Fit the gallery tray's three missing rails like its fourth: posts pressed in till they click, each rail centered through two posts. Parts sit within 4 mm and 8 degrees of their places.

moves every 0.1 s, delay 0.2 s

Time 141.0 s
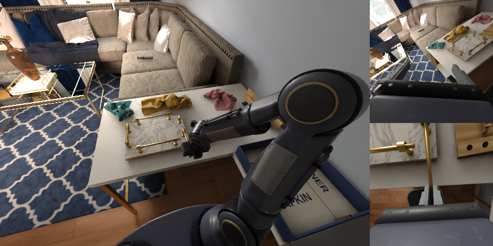C547 R510658339490597520597505525009e555541296 L364581294511542590588538471110e430539219 E481547

R495500521
R493499529
R491499535
R491499537
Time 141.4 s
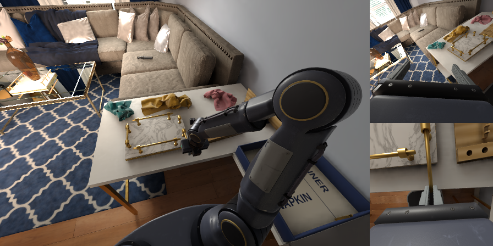C547 R508659344490598520597505525009e553542299 L364581294511542590588538471110e430539219 E481547

R492499531
R494499524
R496499518
R497499516
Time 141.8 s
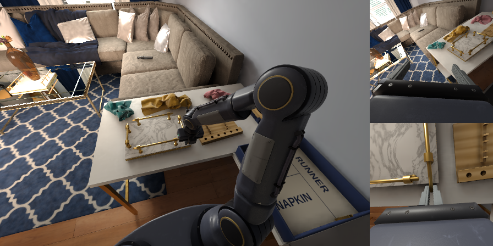C547 R504659358490598519597505525009e549546307 L364581293511542590588538471110e430539219 E481547

R497499514
R497499514
R497499513
R498499511
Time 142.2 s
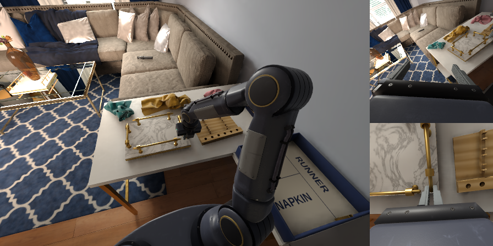C547 R503659366490598520597505525009e547548312 L364581293511542590588538471110e430539219 E481547

R499499505
R500499501
hold
hold
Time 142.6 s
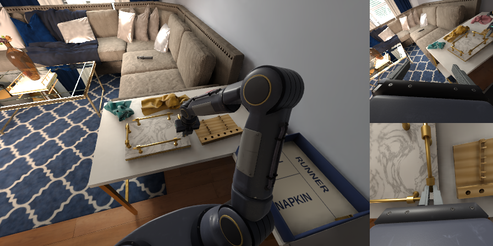C547 R501659370490598520597505525009e546549314 L364581293511542590588538471110e430539219 E481547

hold
hold
hold
R501499499500500500515
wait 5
R500496499
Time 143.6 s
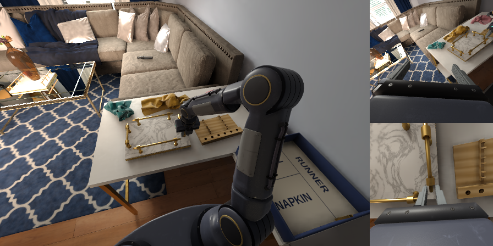C547 R501658371490598520597505525024e546549314 L364581293511542590588538471110e430539219 E481547

R500490499
R501479498
R502466495
R504458487500500500540
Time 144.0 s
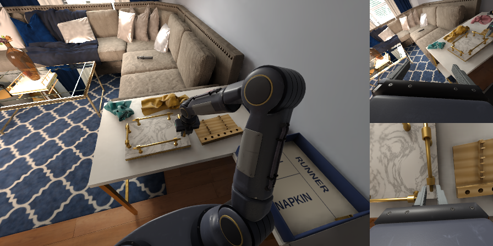C547 R501657370490597520597505525024e547549313 L364581293511542590588538471110e430539219 E481547

R507455475500500500540
R509461468500500500540
R509470467500500500540
R507481474
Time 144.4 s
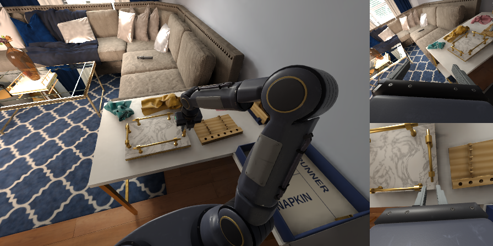C547 R503640365490597520597505525029e553544302 L364581293511542590588538471110e430539219 E481547

R505490484
R502496492
hold
hold
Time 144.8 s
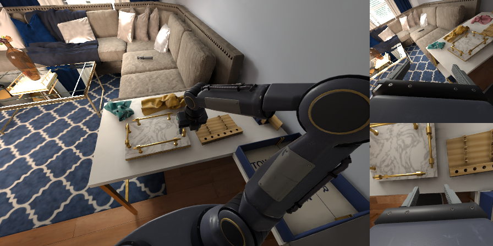C547 R506631354490597520597505525070e560541291 L364581294511542590588538471110e430539219 E481547

R501500500
hold
hold
hold
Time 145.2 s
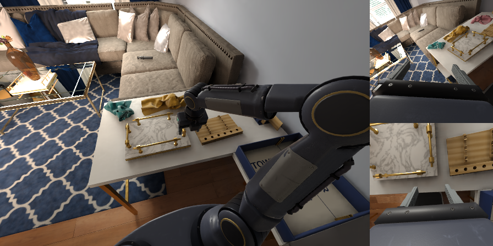C547 R506631354490597520597505525069e561541290 L364581294511542590588538471110e430539219 E481547

hold
hold
hold
hold
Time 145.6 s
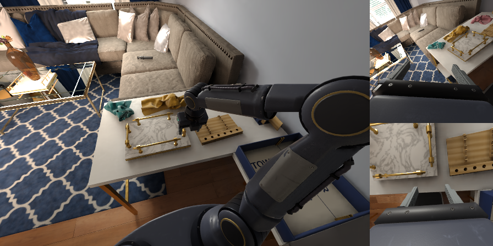C547 R506631354490597520597505525069e561541290 L364581294511542590588538471110e430539219 E481547

done
